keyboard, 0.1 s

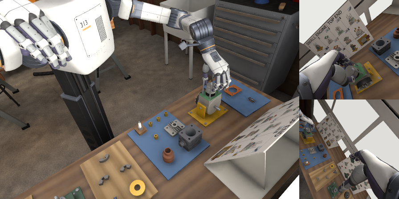R -240 174 362, 0 100 0, 91 0 -41, 96, tips 15 -12 123, 21 106 124, 4 106 125, -13 107 122, -28 104 102. L 198 505 619, -3 100 -2, -52 0 85, 34, tips 15 -19 124, 21 -67 125, 3 -69 126, -12 -87 122, -27 -88 110. Base. Camera 668, -7 67 74, 99 10 0

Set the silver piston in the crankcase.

L> thumb 1 1 0 index 2 -2 0 middle 0 -2 0 ring 0 -1 0 little 0 -1 0
